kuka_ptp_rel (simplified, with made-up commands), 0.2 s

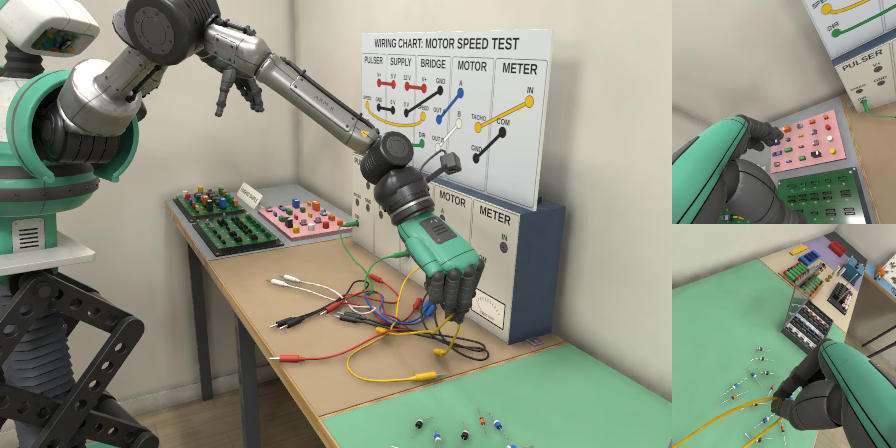R joints -4 130 -54 81 111 -31 85, 266 -797 166, 10 -1 -99, -17 -99 0, 0, tips 14 41 125, 17 50 125, 6 45 63, -10 43 56, -22 42 51. L joints 91 9 -55 97 47 -115 65, 489 -39 353, 0 0 -100, -100 0 0, 96, tips 15 12 123, 21 -106 124, 4 -106 125, -13 -107 122, -28 -104 102. Torso joints 252. Base. Camera -320 -1164 510, 67 67 -31, 70 -71 -1

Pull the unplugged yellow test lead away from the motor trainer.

R: PTP_REL {A1 1.48, A2 0.66, A3 -0.96, A4 0.34, A5 0.50, A6 -0.26, A7 -0.44}
R: GRIP(0.1)
L: PTP_REL {A1 -0.01, A2 0.03, A3 0.02, A4 0.08, A5 0.01, A6 -0.04, A7 0.03}
